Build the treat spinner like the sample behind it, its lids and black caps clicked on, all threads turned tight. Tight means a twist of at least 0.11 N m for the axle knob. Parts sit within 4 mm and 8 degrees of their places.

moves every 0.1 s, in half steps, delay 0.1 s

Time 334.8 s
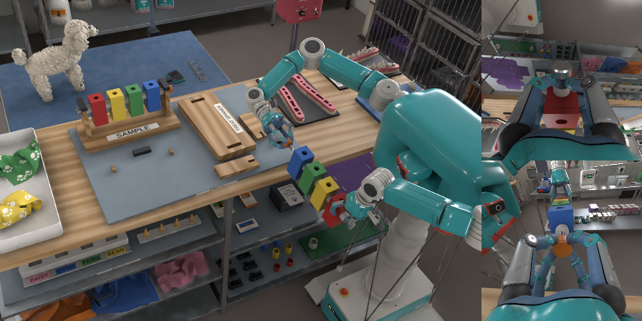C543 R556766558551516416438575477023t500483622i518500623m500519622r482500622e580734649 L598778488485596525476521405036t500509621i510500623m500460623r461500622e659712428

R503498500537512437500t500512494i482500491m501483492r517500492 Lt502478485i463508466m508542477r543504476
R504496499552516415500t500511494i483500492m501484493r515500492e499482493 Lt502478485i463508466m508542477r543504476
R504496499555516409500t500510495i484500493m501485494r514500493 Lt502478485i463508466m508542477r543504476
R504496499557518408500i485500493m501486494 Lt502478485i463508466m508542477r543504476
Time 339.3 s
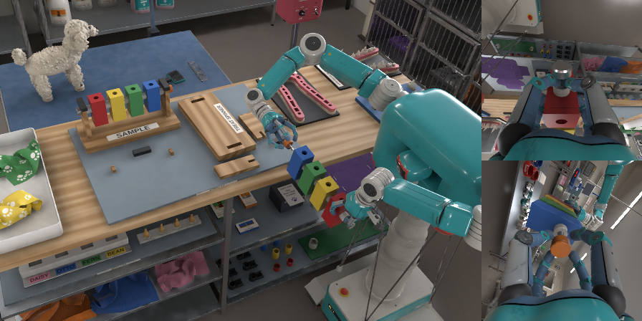C543 R556766558552516416500402482038t500475623i525500623m500525623r475500623e579728646 L598778488485596525476521405036t500509621i510500623m500460623r461500622e659712428

R501496501442482596500 Lt502478485i463508466m508542477r543504476
R503496500442482596500 Lt502478485i463508466m508542477r543504476
R501498501440482598500 Lt502478485i463508466m508542477r543504476
R501496501442482596500e501516507 Lt502478485i463508466m508543477r543504476
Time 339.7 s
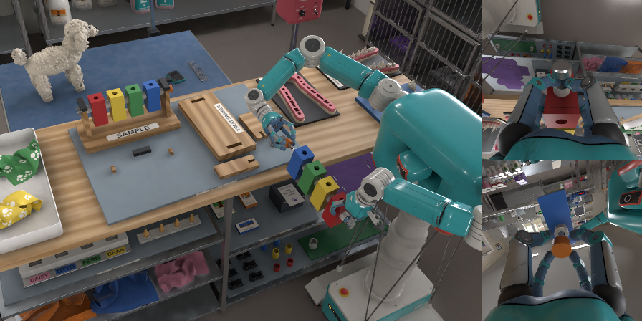C543 R556766558552516416565429526038t500475623i525500623m500525623r475500623e580732648 L598778488485596525476521405036t500509621i510500623m500460623r461500622e659712428

R503496500442482596500 Lt502478485i463508466m508543477r543504476
R504496502440482595500 Lt502478485i463508466m508543477r543504476
R503498503440482595500e501512504 Lt502478485i463508466m508542477r543504476
R501498501442482596500 Lt502478485i463508466m508542477r543504476
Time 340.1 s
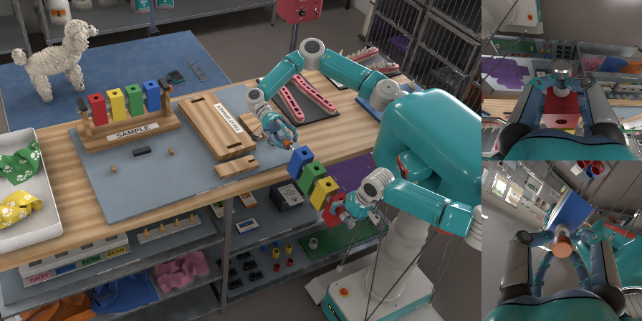C543 R556766558552516416585505553038t500475623i525500623m500525623r475500623e580735649 L598778488485596525476521405036t500509621i510500623m500460623r461500622e659712428

R503496500442482596500 Lt502478485i463508466m508543477r543504476
R504496502442480596500 Lt502478485i463508466m508543477r543504476
R504498502440480598500 Lt502478485i463508466m508543477r543504476
R503498500439482596500e500514503 Lt502478485i463508466m508543477r543504476
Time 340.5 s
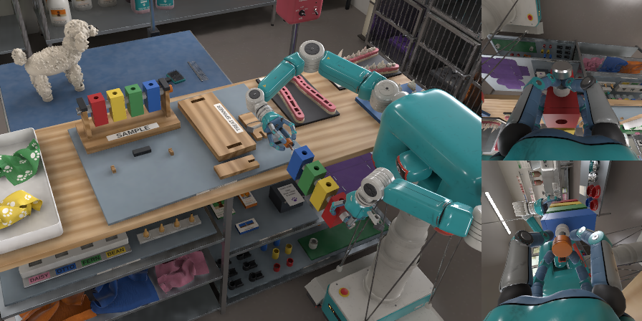C543 R556766558552516416546578544038t500475623i525500623m500525623r475500623e581739650 L598778488485596525476521405036t500509621i510500623m500460623r461500622e659712428

R503498500440482595500 Lt502478485i463508466m508543477r543504476
R503496500442482596500 Lt502478485i463508466m508543477r543504476
R501498501442482596500 Lt502478485i463508466m508543477r543504476
R501496501442482596500 Lt502478485i463508466m508543477r543504476
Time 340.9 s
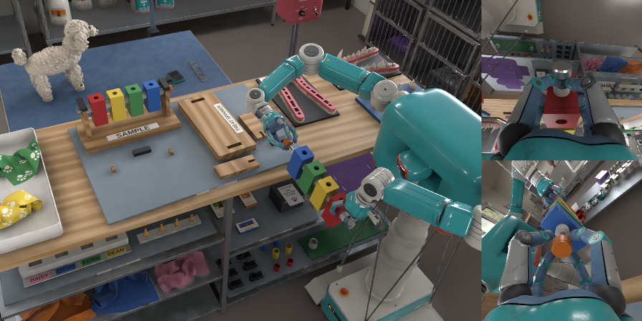C543 R556766558552516416475597503038t500475623i525500623m500525623r475500623e581743651 L598778488485596525476521405036t500509621i510500623m500460623r461500622e659712428

R503496500442480596500 Lt502478485i463508466m508543477r543504476
R503496500442480596500e503520503 Lt502478485i463508466m508543477r543504476
R503498500440480595500 Lt502478485i463508466m508543477r543504476
R503498500456486570500e500530500 Lt502478485i463508466m508543477r543504476
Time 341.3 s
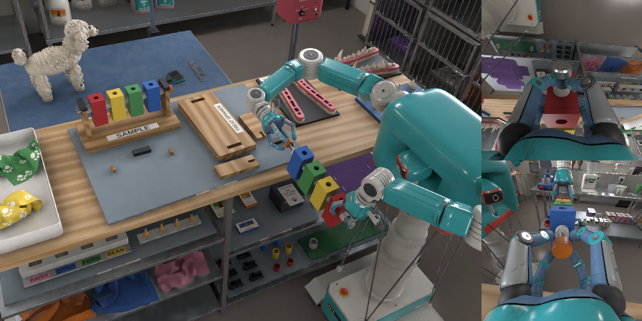C543 R556766558552516416426558466038t500475623i525500623m500525623r475500623e581747652 L598778488485596525476521405036t500509621i510500623m500460623r461500622e659712428

R501498501480494532500 Lt502478485i463508466m508543477r543504476
Lt502478485i463508466m508543477r543504476
Lt502478485i463508466m508543477r543504476
R504496502500500500500 Lt502478485i463508466m508543477r543504476
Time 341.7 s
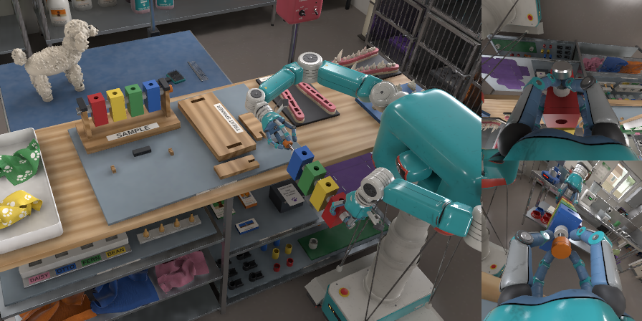C543 R556766558552516416415523452038t500475623i525500623m500525623r475500623e581750652 L598778488485596525476521405036t500509621i510500623m500460623r461500622e659712428

Lt502478485i463508466m508543477r543504476
Lt502478485i463508466m508543477r543504476
Lt502478485i463508466m508543477r543504476
Lt502478485i463508466m508543477r543504476
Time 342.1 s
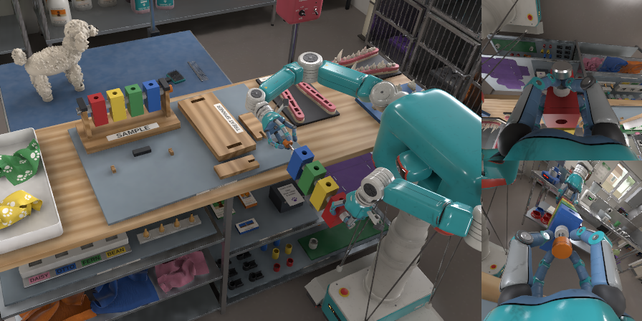C543 R556766558552516416415524452038t500475623i525500623m500525623r475500623e581750652 L598778488485596525476521405036t500509621i510500623m500460623r461500622e659712428

Ri499500500 Lt502478485i463508466m508543477r543504476
Rt500504500i495500500m500496500r504500500 Lt502478485i463508466m508543477r543504476
Lt502478485i463508466m508543477r543504476
Rt500504500i495500500m500496500r505500500 Lt502478485i463508466m508543477r543504476
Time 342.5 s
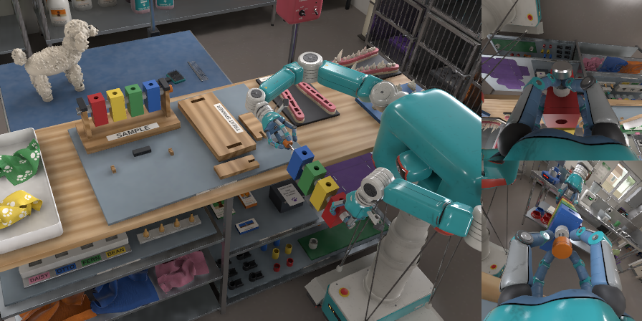C543 R556766558552516416415524452034t500476623i523500623m500524623r476500623e581750652 L598778488485596525476521405036t500509621i510500623m500460623r461500622e659712428

Rt500504500i495500500m500496500r505500500 Lt502478485i463508466m508543477r543504476
Rt500504500i495500500m500496500r505500500 Lt502478485i463508466m508543477r543504476
Rt500504500i495500500m500496500r505500500 Lt502478485i463508466m508543477r543504476
Ri500500499m500501500r500500499 Lt502478485i463508466m508543477r543504476
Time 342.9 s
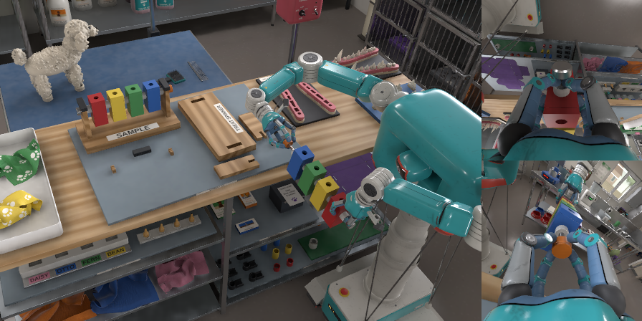C543 R556766558552516416415524452026t500481623i519500624m500520623r480500624e581750652 L598778488485596525476521405036t500509621i510500623m500460623r461500622e659712428

Rt500503499i494500497m500495498r506500497 Lt502478485i463508466m508543477r543504476
Rt500506497i488500494m500489495r511500495 Lt502478485i463508466m508543477r543504476
Rt500508495i485500493m500485493r515500493 Lt502478485i463508466m508543477r543504476
R503498500515506475500t500508496m500487494r514500494e499506499 Lt502478485i463508466m508543477r543504476
R503498500538512438500 Lt502478485i463508466m508543477r543504476
R501496501552516415500 Lt502478485i463508466m508543477r543504476
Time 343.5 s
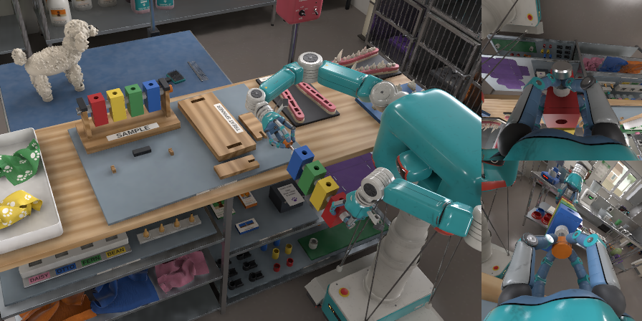C543 R556766558552516416419539457023t500482622i518500623m500519622r481500623e581750652 L598778488485596525476521405036t500509621i510500622m500460623r461500622e659712428

R501496501557518408500 Lt502478485i463508466m508543477r543504476
R501496501558518407500 Lt502478485i463508466m508543477r543504476
R503496503558518407500 Lt502478485i463508466m508543477r543504476
R503496500557520408500 Lt502478485i463508466m508543477r543504476
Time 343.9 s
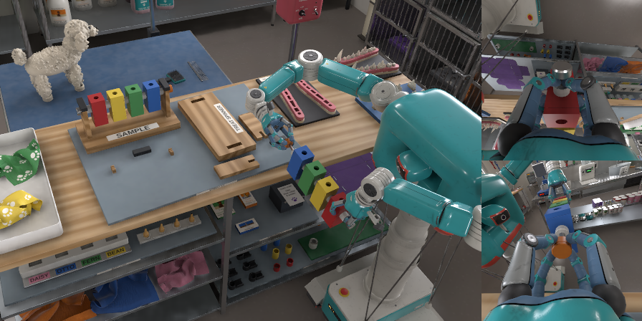C543 R556766558552516416464593495024t500482622i518500623m500519622r481500623e581746652 L598778488485596525476521405036t500509621i510500622m500460623r461500622e659712428

R503496500557520408500e499474499 Lt502478485i463508466m508543477r543504476
R503496503558518407500 Lt502478485i463508466m508543477r543504476
R503496503558518407500 Lt502478485i463508466m508543477r543504476
R501500501558518407500 Lt502478485i463508466m508543477r543504476
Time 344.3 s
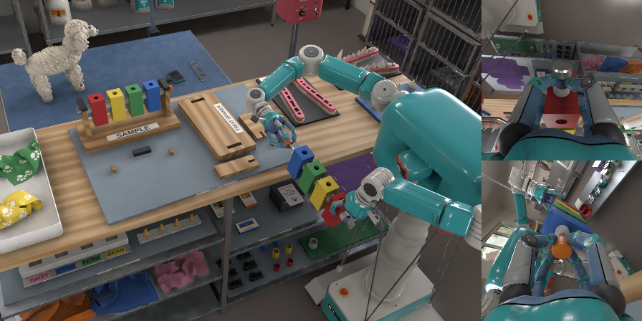C543 R556766558552516416533587537024t500482622i518500623m500519622r481500623e581741651 L598778488484596525476521405036t500509621i510500622m500460623r461500622e659711428

R501496501557518408500e497478494 Lt502478485i463508466m508543477r543504476e507504493
R503496500557518408500 Lt502478485i463508466m508543477r543504476
R504496502557518408500 Lt502478485i463508466m508543477r543504476
R503496503557518405500 Lt502478485i463508466m508543477r543504476
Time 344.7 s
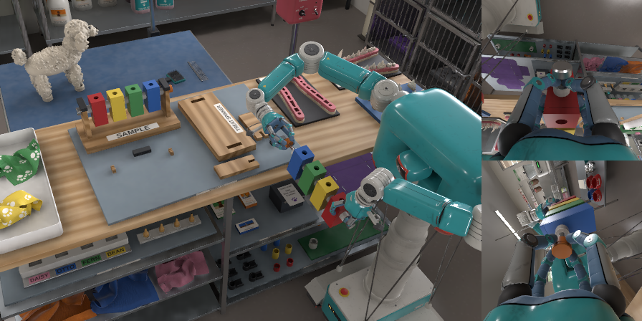C543 R556766557552516416581523554024t500482622i518500623m500519622r481500623e580737650 L598778488485596525476521405036t500509621i510500622m500460623r461500622e659711428

R501496501557518405500 Lt502478485i463508466m508543477r543504476
R501496501557518408500e498478491 Lt502478485i463508466m508543477r543504476
R501496501557518408500 Lt502478485i463508466m508543477r543504476
R503496500558518407500 Lt502478485i463508466m508543477r543504476
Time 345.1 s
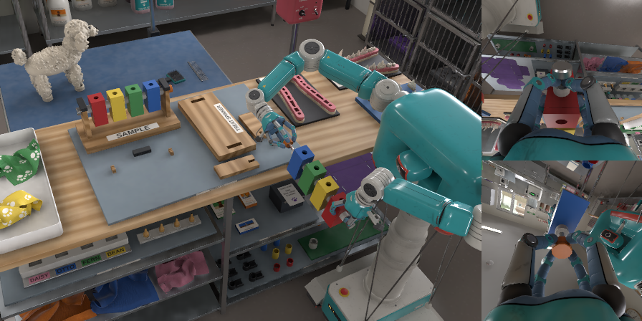C543 R556766557552516416579453540024t500482622i518500623m500519622r481500623e580735649 L598778488484596525476521405036t500509621i510500622m500460623r461500622e659712428

R503498503558518407500 Lt502478485i463508466m508543477r543504476
R503498503557516408500 Lt502478485i463508466m508543477r543504476
R501496501557518405500e496484490 Lt502478485i463508466m508543477r543504476
R501496501557518405500 Lt502478485i463508466m508543477r543504476
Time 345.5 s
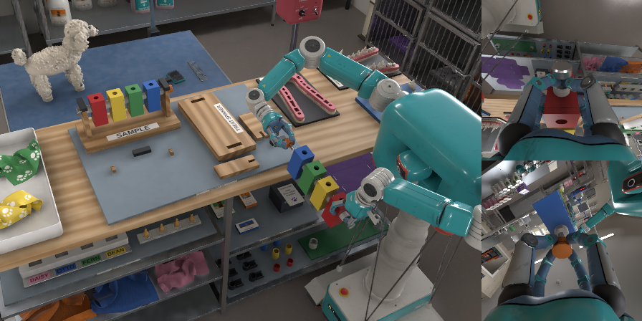C543 R556766557552516416520402494024t500482622i518500623m500519622r481500623e580730647 L598778488484596525476521405036t500509621i510500622m500460623r461500622e659711428

R503496500558518407500 Lt502478485i463508466m508543477r543504476
R501496501558518407500e498480489 Lt502478485i463508466m508543477r543504476
R501496501555518406500 Lt502478485i463508466m508543477r543504476
R501496501555518406500 Lt502478485i463508466m508543477r543504476
